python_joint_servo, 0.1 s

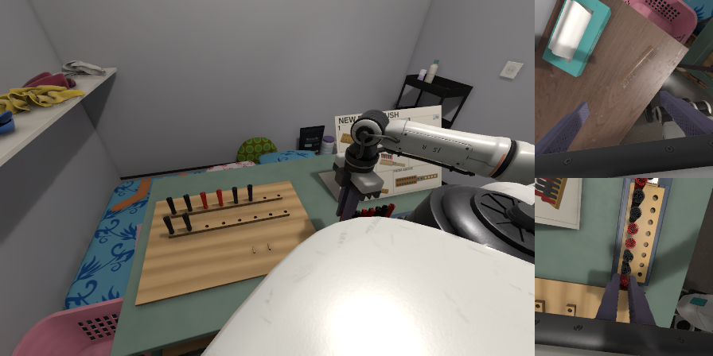R joints 100 126 -103 124 -98 89 -51, 186 -531 855, -1 0 -100, -76 65 0, 15. L joints -42 130 44 82 119 -89 20, 491 385 1043, 0 0 -100, 0 -100 0, 128. Torso joints 329. Base. Head -55 38. Camera 119 -71 1310, 45 -65 -62, -82 -57 0
right.servo_j([1.739, 2.193, -1.794, 2.162, -1.703, 1.560, -0.883])
right.gripper.move(0.015)
left.servo_j([-0.734, 2.273, 0.762, 1.430, 2.080, -1.545, 0.340])
left.gripper.move(0.128)
torso.move(0.329)
base.move(0.000, 0.000, 0.000)
head.move(-0.960, 0.664)

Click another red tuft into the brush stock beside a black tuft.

right.servo_j([1.743, 2.193, -1.816, 2.159, -1.715, 1.544, -0.883])
right.gripper.move(0.006)
left.servo_j([-0.731, 2.277, 0.764, 1.423, 2.084, -1.552, 0.338])
torso.move(0.325)
